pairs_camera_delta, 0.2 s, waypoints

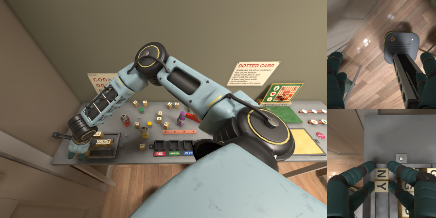R -370 183 554, -49 56 66, -2 -77 64, 17, tips 19 -17 131, 19 17 131, -19 17 131, -19 -18 131. L -345 270 165, 0 64 77, 70 -55 46, 112, tips 19 66 131, 19 -66 131, -19 -66 131, -19 66 131. Base. Head -46 50. Camera 597, 0 -64 -77

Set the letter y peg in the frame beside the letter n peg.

R: position x=+0 y=+0 z=+0 grip=+3 thumb thumb_x=+0 thumb_y=-4 thumb_z=+0 index index_x=+0 index_y=+4 index_z=+0 middle middle_x=+0 middle_y=-12 middle_z=-4 ring ring_x=+0 ring_y=+11 ring_z=-5 | L: position x=+0 y=+0 z=+0 rotation rx=+0.0 ry=+0.0 rz=+0.0 | base forward=+0 left=+0 turn_left=+0.0
